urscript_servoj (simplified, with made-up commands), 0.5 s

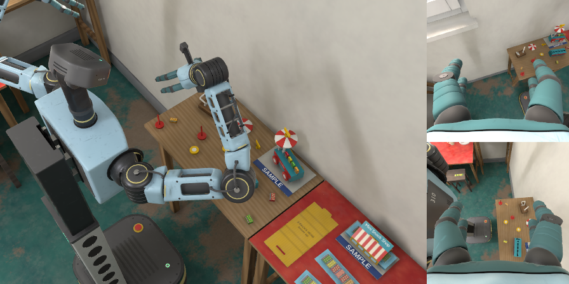R joints 92 46 -37 112 124 -91 86, 342 -74 546, 5 74 -67, 100 -7 0, 112, tips 19 -66 131, 19 66 131, -19 66 131, -19 -66 131. L joints 87 127 -25 116 -48 90 -99, 263 418 574, 77 -16 -62, -28 -95 -11, 112, tips 19 66 131, 19 -66 131, -19 -66 131, -19 66 131. Torso joints 719. Base. Camera -186 -909 1578, 35 46 -81, 78 -63 -2
right: servoj([1.6128, 0.8052, -0.6493, 1.9484, 2.1656, -1.5811, 1.5020])
right: rq_move(0)
right: set_thumb([0.019, -0.066, 0.131])
right: set_index([0.019, 0.066, 0.131])
right: set_middle([-0.019, 0.066, 0.131])
right: set_ring([-0.019, -0.066, 0.131])
left: servoj([1.5182, 2.2170, -0.4450, 2.0185, -0.8343, 1.5627, -1.7255])
left: rq_move(0)
left: set_thumb([0.019, 0.066, 0.131])
left: set_index([0.019, -0.066, 0.131])
left: set_middle([-0.019, -0.066, 0.131])
left: set_ring([-0.019, 0.066, 0.131])
set_torso([0.719])
set_base([0.000, 0.000, 0.0000])

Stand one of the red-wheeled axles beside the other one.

right: servoj([1.6118, 0.8054, -0.6497, 1.9488, 2.1652, -1.5806, 1.5014])
left: servoj([1.4493, 2.1394, -0.4847, 2.0391, -0.7678, 1.4046, -1.4649])
set_base([0.000, 0.000, -0.0001])
